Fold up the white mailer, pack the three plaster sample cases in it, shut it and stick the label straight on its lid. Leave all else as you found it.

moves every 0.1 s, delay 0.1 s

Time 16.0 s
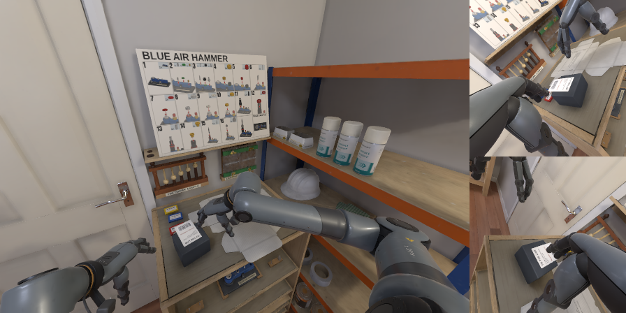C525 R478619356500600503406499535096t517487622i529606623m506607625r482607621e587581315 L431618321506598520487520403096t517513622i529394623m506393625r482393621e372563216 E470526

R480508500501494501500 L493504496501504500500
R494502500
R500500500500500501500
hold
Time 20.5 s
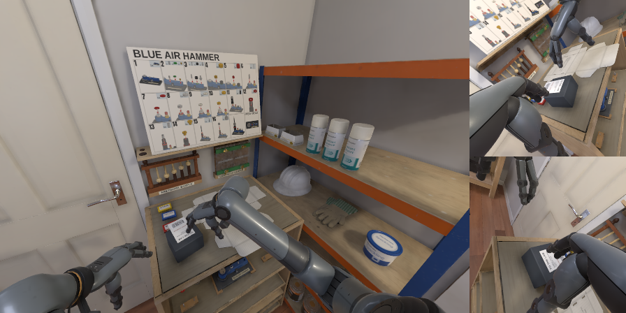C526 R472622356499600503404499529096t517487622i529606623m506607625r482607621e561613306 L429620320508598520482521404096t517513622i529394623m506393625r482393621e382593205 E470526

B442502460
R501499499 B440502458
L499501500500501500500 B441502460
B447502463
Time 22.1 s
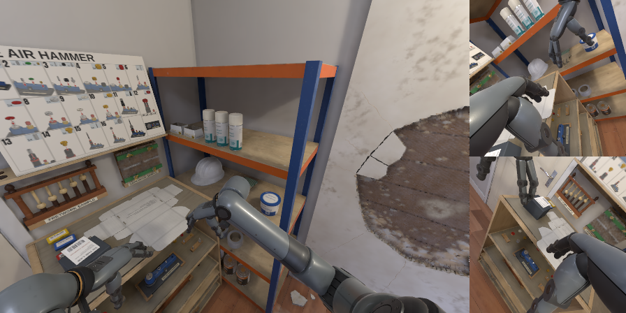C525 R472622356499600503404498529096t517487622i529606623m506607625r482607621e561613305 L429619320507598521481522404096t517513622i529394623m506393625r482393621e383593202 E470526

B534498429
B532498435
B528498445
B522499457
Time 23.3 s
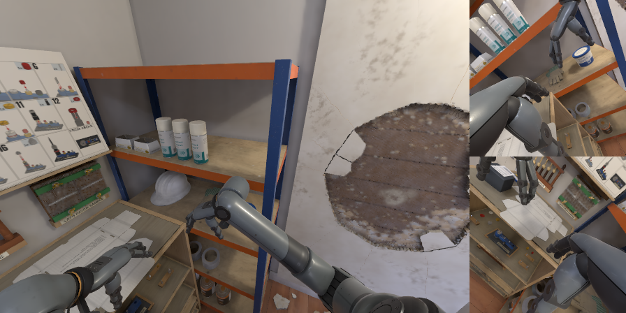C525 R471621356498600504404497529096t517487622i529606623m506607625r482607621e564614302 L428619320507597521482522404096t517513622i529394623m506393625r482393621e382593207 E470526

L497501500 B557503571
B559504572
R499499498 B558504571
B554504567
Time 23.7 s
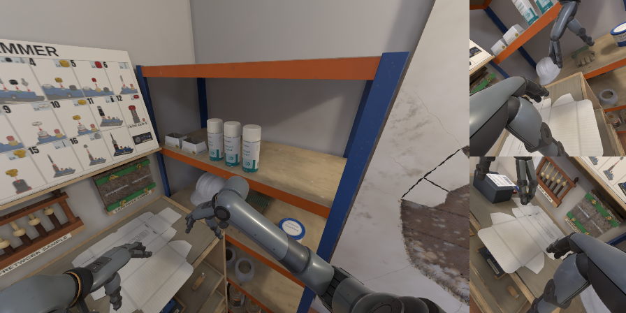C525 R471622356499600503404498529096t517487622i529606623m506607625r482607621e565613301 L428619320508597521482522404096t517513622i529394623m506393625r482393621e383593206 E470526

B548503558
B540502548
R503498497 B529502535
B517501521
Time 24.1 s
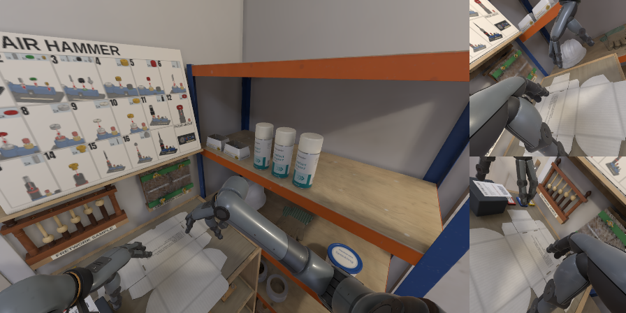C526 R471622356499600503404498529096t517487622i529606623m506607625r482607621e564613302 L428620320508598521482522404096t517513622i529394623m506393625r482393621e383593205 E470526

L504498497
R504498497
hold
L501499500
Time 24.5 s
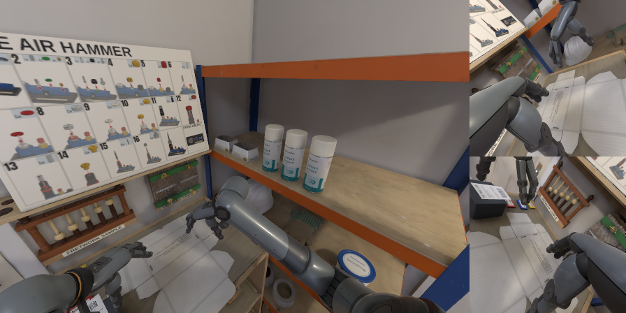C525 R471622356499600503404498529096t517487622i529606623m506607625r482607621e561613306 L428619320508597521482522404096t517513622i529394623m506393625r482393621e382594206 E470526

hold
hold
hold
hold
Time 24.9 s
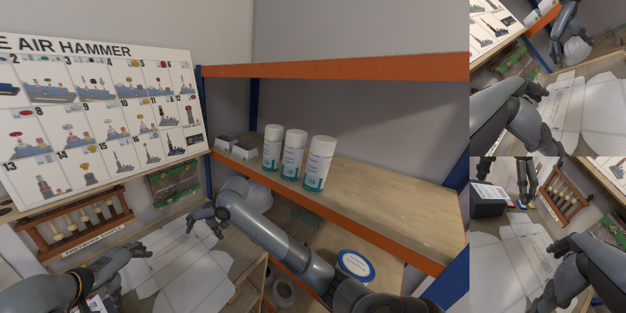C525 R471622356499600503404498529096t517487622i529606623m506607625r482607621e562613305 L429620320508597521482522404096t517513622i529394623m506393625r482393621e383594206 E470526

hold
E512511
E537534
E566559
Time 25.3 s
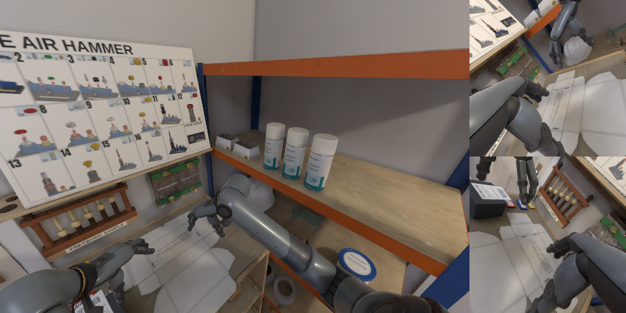C527 R474621357499600504405498531096t517487622i529606623m506607625r482607621e563613304 L431619322508597521480522405096t517513622i529394623m506393625r482393621e381593209 E471528

E582574
E576569
E551546
hold
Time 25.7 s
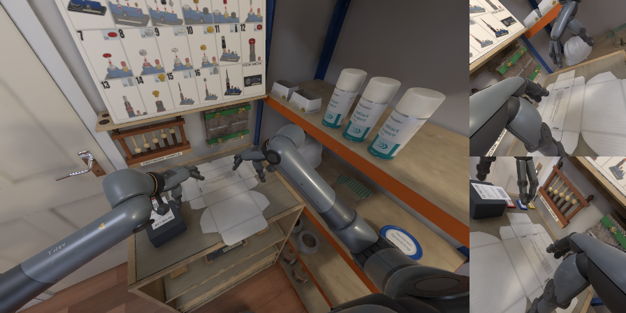C543 R515616360500600504419498559096t517487622i529606623m506607625r482607621e583608282 L463614341514597517451522416096t517513622i529394623m506393625r482393621e381588250 E490544

hold
hold
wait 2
R501500500
hold
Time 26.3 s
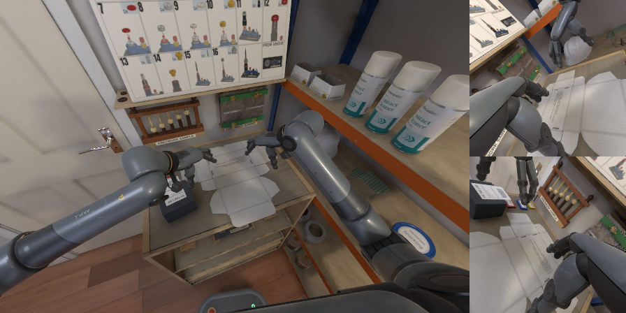C546 R523615360500600504423498564096t517487622i529606623m506607625r482607621e586607278 L469613344515597516446522419096t517513622i529394623m506393625r482393621e382587257 E493547

Lr500502500
R499500500 Lr502520501
Lr504551488
Lr505562459
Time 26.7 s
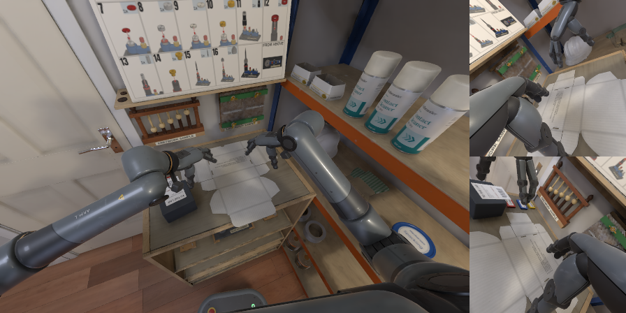C546 R523615360500600504423498564096t517487622i529606623m506607625r482607621e586607278 L469613344515597516446522419096t517513622i529394623m506393625r483399622e382587257 E493547

Lr503544448
Lr501516460
Lr500500485
Lr500499494
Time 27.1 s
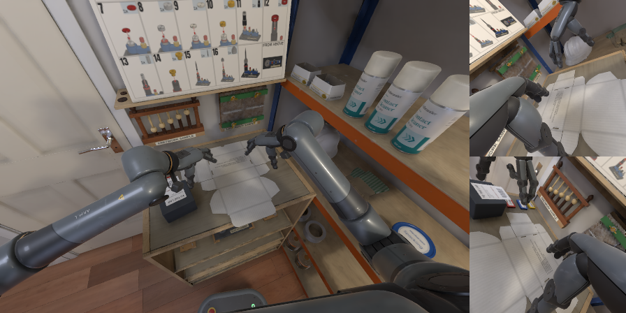C546 R522615360500600504423498564096t517487622i529606623m506607625r482607621e586607278 L469613344515597516446522419096t517513622i529394623m506393625r487460573e382587257 E493547

hold
Rr500499500
Rr502480501
Rr504448488
Rr505437458
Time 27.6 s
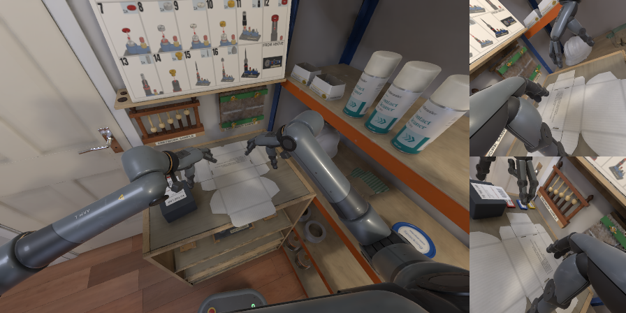C546 R522615360500600504423498564096t517487622i529606623m506607625r482602622e586607278 L469613344515597516446522419096t517513622i529394623m506393625r487459567e382587257 E493547

Rr503457448
Rr501485460
hold
Rr500500495
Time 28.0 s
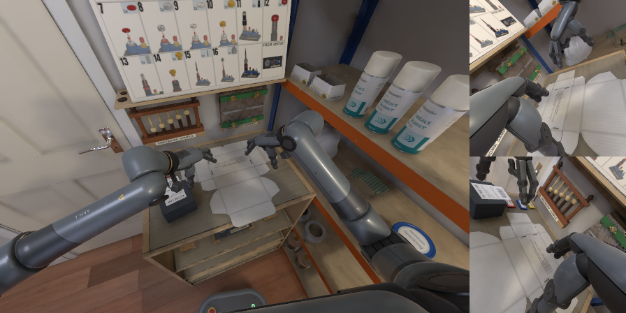C546 R522615360500600504423498564096t517487622i529606623m506607625r487540572e586607278 L469613344515597516446522419096t517513622i529394623m506393625r487459567e382587257 E493547

Rt500494498i501508497m500509499r500497501
Rt501486494i501506498m500514496r500502507
Rt502483492i501506498m500514496r500502507
Ri501506497m500514494r500502507
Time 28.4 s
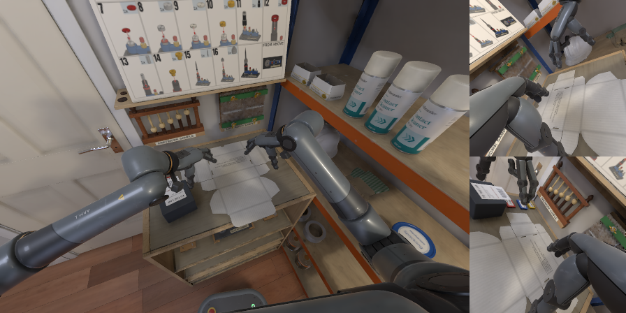C546 R522615360500600504423498564096t517482620i530611622m506615623r487539571e586607278 L469613344515597516446522419096t517513622i529394623m506393625r487459567e382587257 E493547

Ri501505497m500513494r500503507
Ri501506497m500510495r500503507
Ri501506497m500507497r500504507
Rt500497498m500505498r500504507
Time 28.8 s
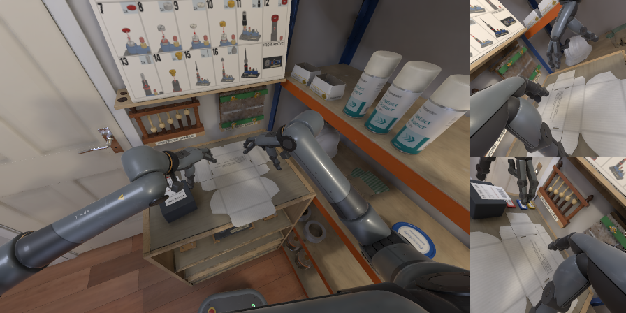C546 R522615360500600504423498564096t519472615i530614620m506631616r487543580e586607278 L469613344515597516446522419096t517513622i529394623m506393625r487459567e382587257 E493547

Ri501505497m500504498r500505507
Ri501505497m500504498r500505507
Ri501505496m500504498r500506507
Ri501505496r500506507
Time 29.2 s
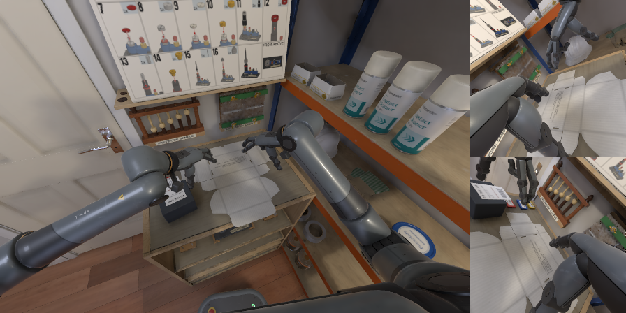C546 R522615360500600504423498564096t519470614i531621616m506637614r487548589e586607278 L469613344515597516446522419096t517513622i529394623m506393625r487459567e382587257 E493547

Ri501505496m500502499r500507506
Rr499507506
Rr499508506
R501500499i501505496r499508505
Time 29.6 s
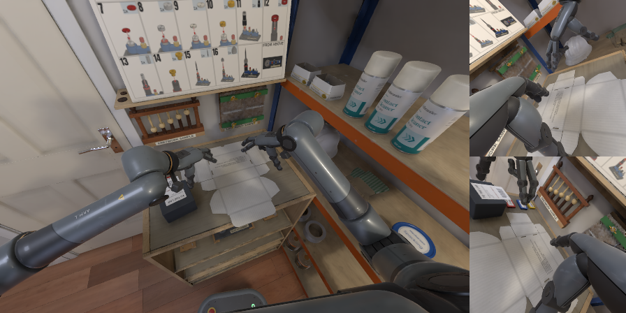C546 R522615360500600504423498564096t519470613i531624614m506641612r486556597e586607278 L469613344515597516446522419096t517513622i529394623m506393625r487459567e382587257 E493547

Rr499509505
Ri501505496r499509505
Ri501505496r499510504
Rr499510503
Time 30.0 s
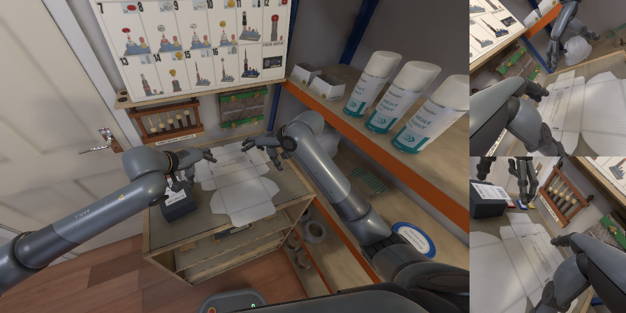C546 R523615360500600504423498564096t519470613i531625613m506641612r485567604e586607278 L469613344515597516446522419096t517513622i529394623m506393625r487459567e382587257 E493547

Ri501505496r499510503
R500504505500498500500i501505496r499511502 L504503501501502500500t500495502i499505501m500506500
R499512513500495500500r499511502 L512509503502506499500t500489502i499511501m500511500
R498521523500491500500i501505496r499511501 L520515506503509499500t500489502i499511501m500512500
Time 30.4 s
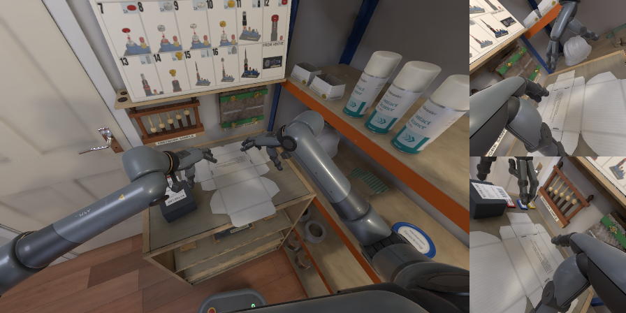C546 R523616361500600504422498563096t519469613i531628611m506641612r484580608e586607278 L470613344516597517445523419096t517512622i529395624m506394625r487459567e382587257 E493547

R497529532500487499500i501505496r499511500 L525520509505512499500t500489500i499512500m500512500
R497533538501485499500i501505496r499512500 L525520509505513498500t500490500i499512500m500512500
R496535540501485500500i501504496r499512499 L522517507504511498500t500490500i499511500m500512500
R496535540501484500500i501504496r499509500 L515511504503507499500t500488500i499511500m500512500
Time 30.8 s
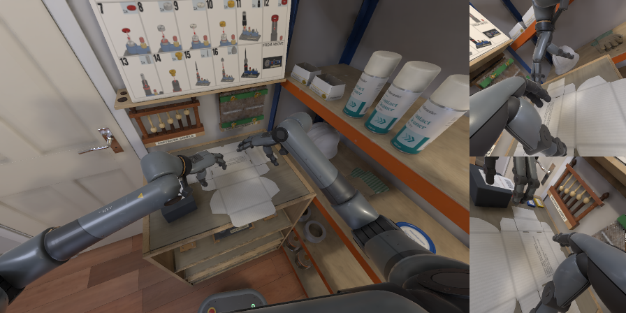C546 R522628373501600503412499548096t519469613i532633607m506641612r483594609e582603286 L480621347520596519433528431070t517498624i527411625m506410625r487459567e387591262 E493547

R496536540502484500500i501504496r499507500 L506505501502503499500t500489500i499510500m500511500
R496534537502485499500i501505496r500505501 Lt500491500i500505500m500505500
R496529532501487499500i501504495r500505501 Lt500501500i500501500m500501500
R496525526501490500500i501504495r500504501 Lt500493499i500505499m500505499r500500499
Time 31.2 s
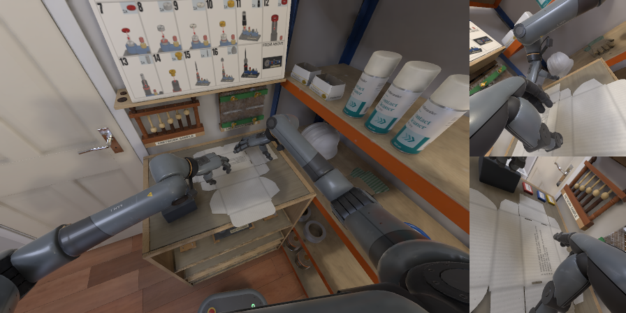C546 R520644391501600504403500525096t519469613i533637604m506641612r482605610e571595301 L484624348523595521429531437045t517485624i526424625m506423625r487459567e389592263 E493547

R497522516501494500500i500502497r500505500 Lt500499500i500502500m500502500r500501500
R499520508501497500500i500501499r500505500 Lt500495499i500503499m500503499
R501520503r500505500 L501499499t499500500i500499500m500499500r500500501
R501517501r500504500
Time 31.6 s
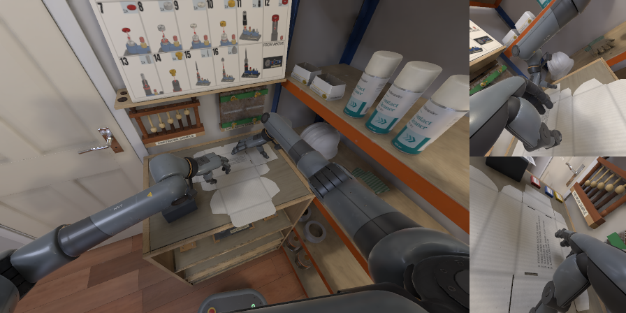C546 R519654399501600505401500514096t519469613i533640600m506641612r481611610e557585311 L484624348523595521429531437039t517482624i526426624m506426624r487460567e389592263 E493547

R501509500r500504500
Rr500504500
R500502500r500504500
R500501500500500500500t501501501r500504500
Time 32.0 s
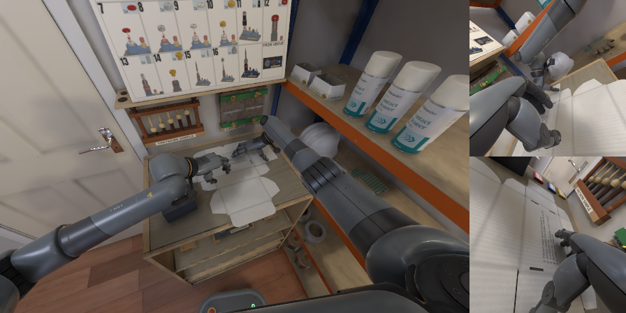C546 R520658399501600505401500514096t519469613i533640600m506641612r481616610e553583313 L484624348523595521429531437040t516482624i526425624m506425624r487460567e389592264 E493547

Rt501502501r500504499
Rr500504499
R500502500t500502501r500504499
R500503500500500499500t500501501r500504499
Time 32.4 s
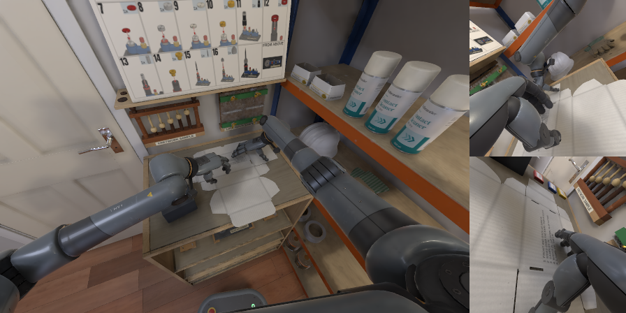C546 R520658399502600505401501514096t520469613i533640600m506641612r480622610e553583313 L484624348523595521429531437040t516482624i526425624m506425624r487460567e389592264 E493547

R500504499t500499500r500504499
R500505499t500499500r500504499
Rt500501501r500504499
Rt501502501r500504499
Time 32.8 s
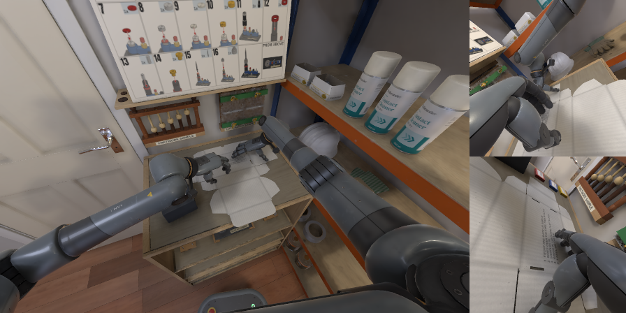C546 R520659400503600505401503514096t520469613i533640600m506641612r480627608e551582314 L484624348523595521429531437040t516482624i526425624m506425624r487460567e389592264 E493547

Rm500499501r500504498 L500501501
Rm500499502r500504498
R500504499t500502501m500498502r500504498
Rt500500501r500504498
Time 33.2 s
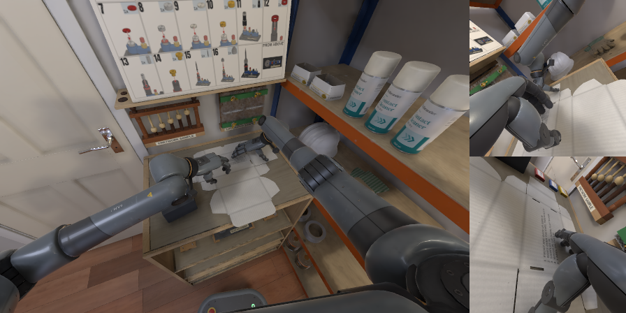C546 R520659400503600505401503514096t520469613i533640600m506641612r479632606e551582314 L484624348523595521429531437040t516482624i526425624m506425624r487460567e389592264 E493547

R504505498499501501500
R514506492499504501500
R524507485500506501500t500498499m500500499r500504497
R535508478500507501500t502497498
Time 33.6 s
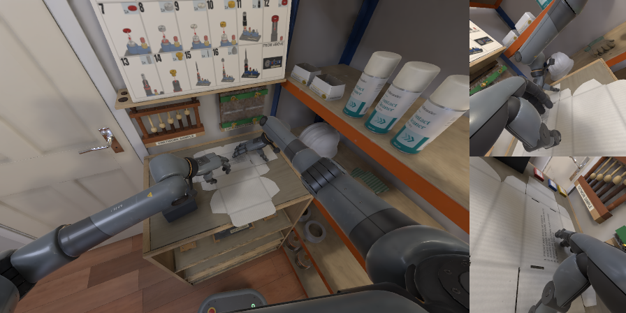C546 R522658399504600505401503516096t518473616i533640600m506640613r479636604e556586312 L484624348523595521429531437040t516482624i526425624m506425624r487460567e389592264 E493547

R540508473499507502500t503497498m500501498r500504497
R540507470499506502500m500501499 L503500501
R538507470
R535507470499502501500t502499500m500499502 L500500501
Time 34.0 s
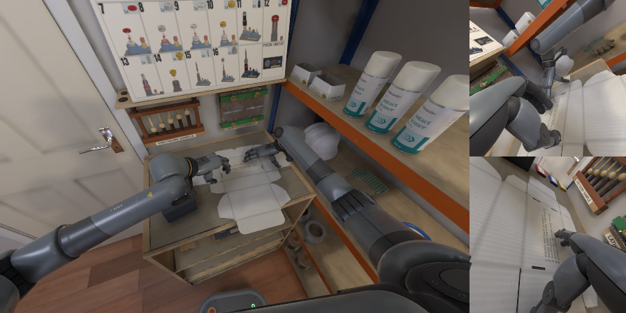C546 R536659388504600505403503526096t518470614i533640600m506641611r479641601e575599297 L484624348523595521429531437040t516482624i526425624m506425624r487460567e389592264 E493547

R533507470499502501500t502499499m500496504
R529507473 L500500500
R524508479499501502500t502499500m500499501
R513508488m500499501
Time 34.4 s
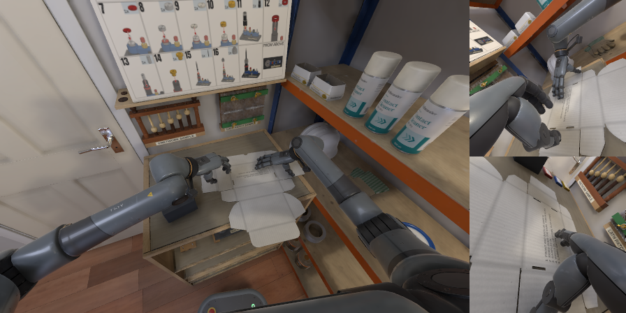C546 R549659377504600505404502528096t518469613i533640600m506641612r479641601e587603284 L484624348523595521429531437040t516482624i526425624m506425624r487460567e389592264 E493547

R505507495
R502508498t503501501m500497502 L500501502
Rm500496503
Rm500495504
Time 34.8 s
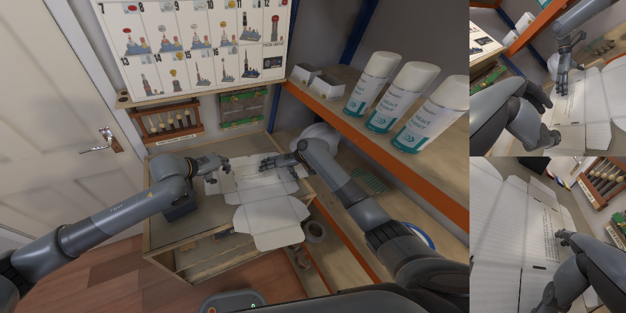C546 R552659374505600505404503528096t517471614i533640600m506642611r479641601e589603282 L484624348523595521429531437040t516482624i526425624m506425624r487460567e389592264 E493547

R502509498499500501500m500494504
R502510498499501500500
Rt502499499m500499501
R502511498m500498502
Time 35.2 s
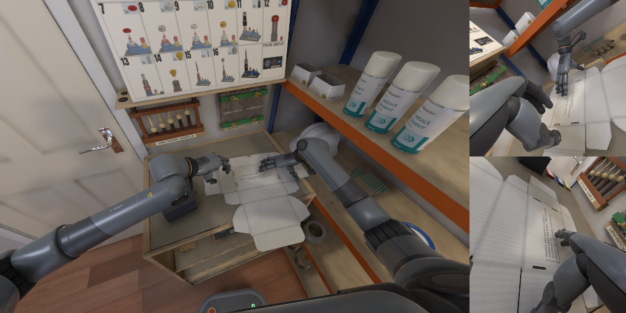C546 R552659374505600505404503529096t517470614i533640600m506642611r479641601e589603282 L484624348523595521429531437040t516482624i526425624m506425624r487460567e389592264 E493547

Rm500497503
R502510498499500500500t503501501m500495505
Rt503499500m500494505
Rm500493506
Rt503500501m500492506 L501504501
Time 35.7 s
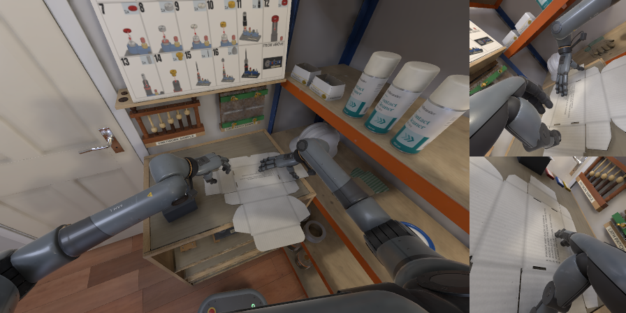C546 R551659374504600506404502529096t517469613i533640600m506642612r479641601e589603282 L484624348523595521429531437040t516482624i526425624m506425624r487460567e389592264 E493547

R503511498 L503515499501500499500
R503512497 L506527497503500497500
L509537496504500495500
L509541495504500495500
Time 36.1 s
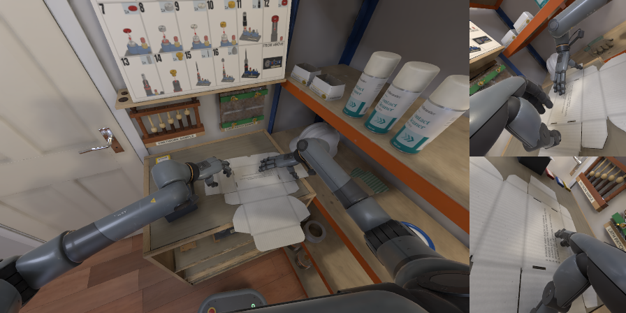C546 R552659375505600506404503528096t518470614i533640600m506642612r479641601e589603282 L485630347525594523430534437040t516482624i526425624m506425624r487460567e391596261 E493547

L507536496503500496500t501500500
L506528497502500497500
L504521500
L502517502501500500500
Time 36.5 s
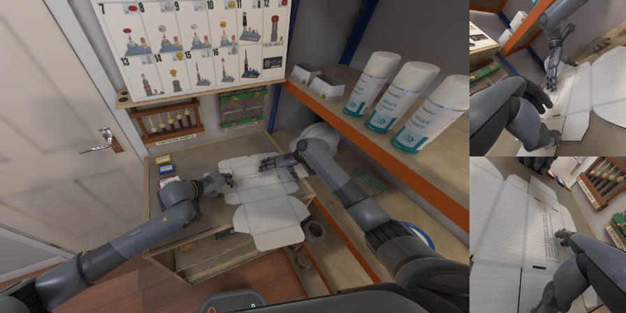C546 R552659374505600506404503528096t518470614i533640600m506642612r479641601e589603282 L488645345531591528432542439040t517482624i526425624m506425624r487460567e396604254 E493547

L501515502
L501513501
hold
L501503502
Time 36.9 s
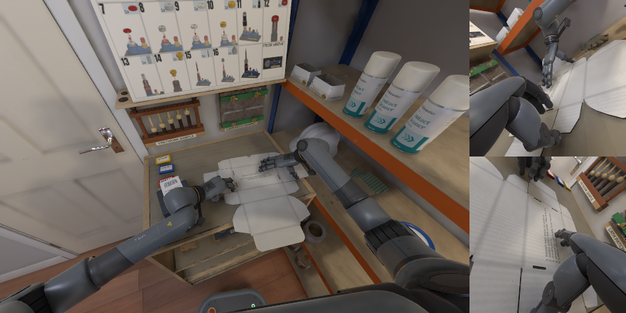C546 R552659374505600506404503528096t518470614i533640600m506642612r479641601e589603282 L489651345531591529432542440040t517482624i526425624m506425624r487460567e398606253 E493547

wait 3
Lt499500500
L501501503
hold
L502501503
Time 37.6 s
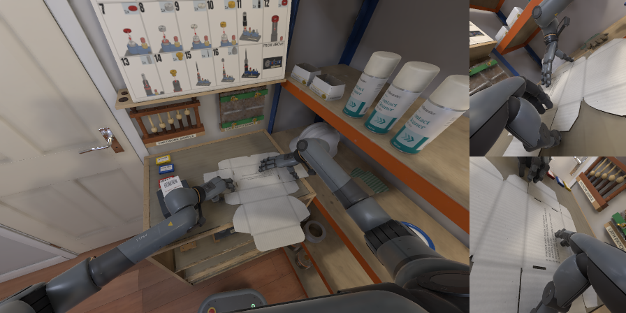C546 R552659374505600506404503528096t518470614i533640600m506642612r479641601e589603282 L489652345531591529432542440040t516482623i526425624m506425624r487460567e398607253 E493547

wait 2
Lt501500500
L501502501
R502512498
L500503502
hold
L501503502t500501500
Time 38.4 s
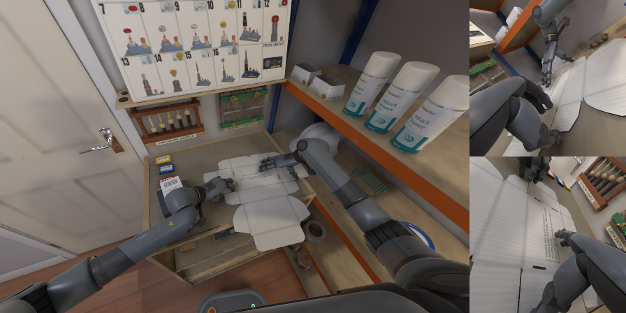C546 R552659375505600506404503528096t518470614i533640600m506642612r479641601e589603282 L489652346531591529432542440039t517481623i526425624m506425624r487460567e398607253 E493547

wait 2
L501500502
L502500502
L507500503
L510500504
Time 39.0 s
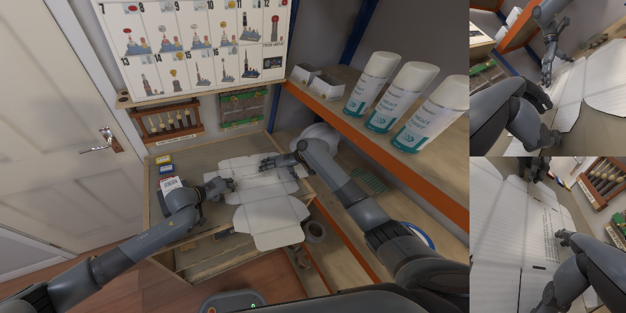C546 R552659375505600506404503528096t518470613i533640600m506642612r479641601e589603282 L490652346531591529432542440040t517481623i526425624m506425624r487460567e398607253 E493547

L510500504
L507501503
Lt501497500
hold
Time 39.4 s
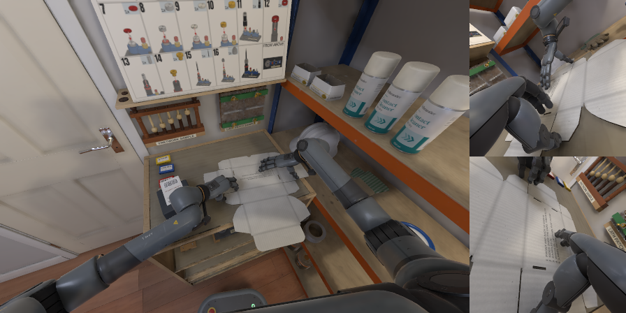C546 R552659375505600506404503528096t518470613i533640600m506642612r479641601e589603282 L493651346531591529432542440044t515485623i526425624m506425624r487460567e401608254 E493547

L503502502t502495500
Lt503494500
Lt503493500
L502499502t503492500
L503495502t503491500
L504491502t504491499
L504488502
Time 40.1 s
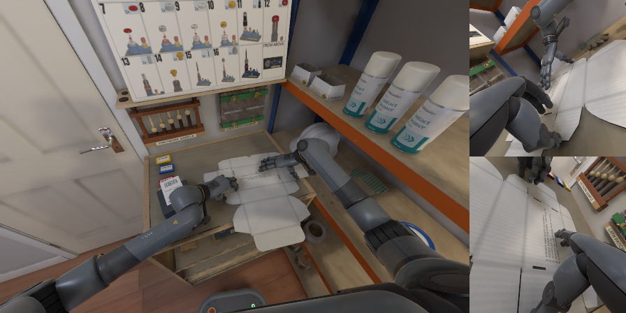C546 R552659375504600506404503528096t518469613i533640600m506642612r479641601e589603282 L493650346531591528432542440043t515485624i526425624m506425624r487460567e401608255 E493547

L506486503t504490499
L509485503
L512485504t504490499
L511486504
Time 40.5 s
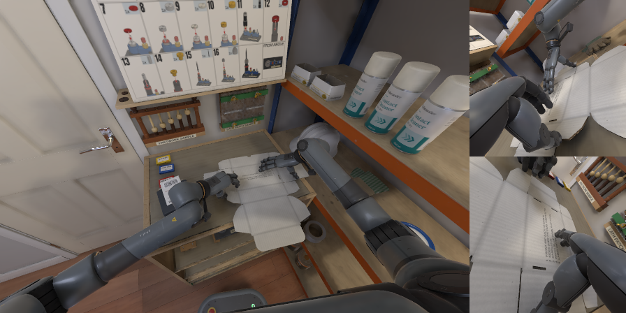C546 R552659375504600506404503528096t518469613i533640600m506642612r479641601e590603282 L494644347531591528432542440042t516483624i526425624m506425624r487460567e401607256 E493547

L503491502t504490499
L493498500
L485510499t499501500
L482523498t497506500
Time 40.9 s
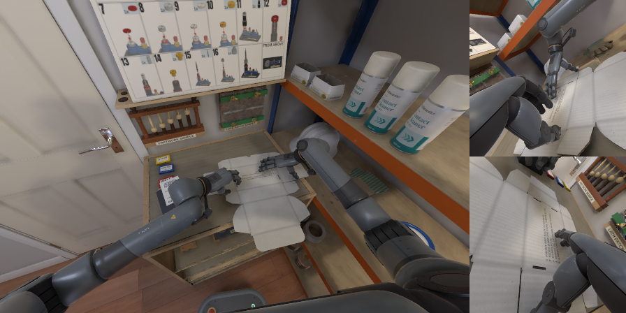C546 R551659374504600506404503528096t518469613i533640600m506642612r479641601e589603282 L494640346531591528432542440033t520474623i526425624m506425624r487460567e399606256 E493547

L488528499t497507500
L497524501
L506514502
L511504503
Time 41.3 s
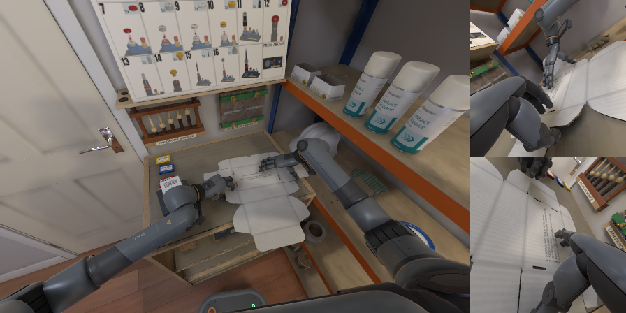C546 R552659375504600506404503528096t518469613i533640600m506642612r479641601e589603282 L489650346531591529432543440039t517480623i526425624m506425624r487460567e398606253 E493547

L512495504
L512487505
L515483505t500500501
L520484506
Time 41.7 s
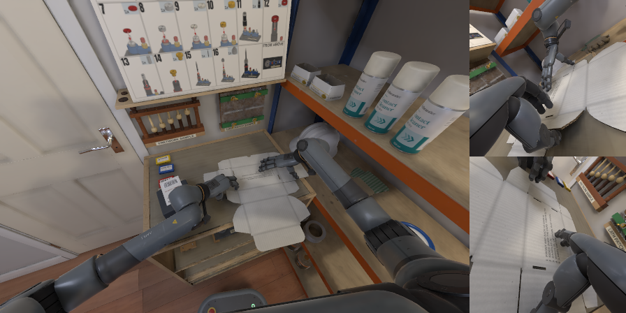C546 R552659375504600506404503528096t518469613i533640600m506642612r479641601e589603282 L493648346531591529432542440040t517482623i526425624m506425624r487460567e401608255 E493547

L528487508
L533491509499500501500
L532498509496500504500
L528506509494500507500t501498500
